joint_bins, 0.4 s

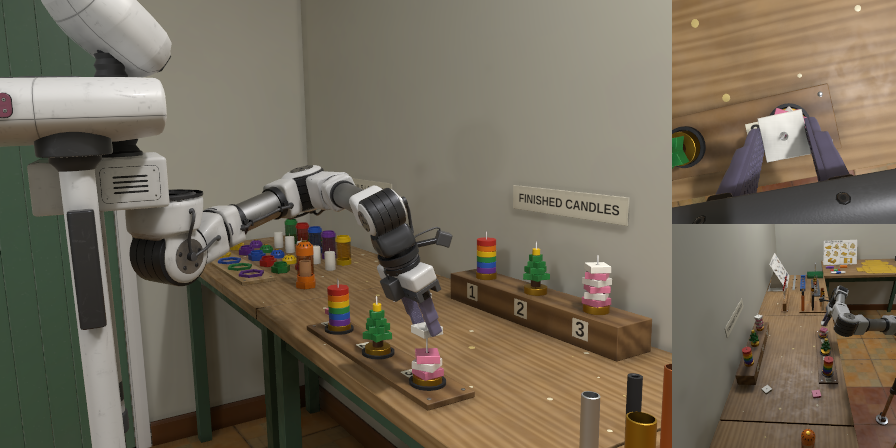R joints -35 102 84 127 99 92 -100, 652 -178 122, 37 5 -93, 14 -99 0, 39. Torso joints 578. Base. Camera 161 -1128 483, 32 93 -17, 94 -33 -3

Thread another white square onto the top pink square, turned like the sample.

130 122 142 130 141 122 123 122 128 128 128 128
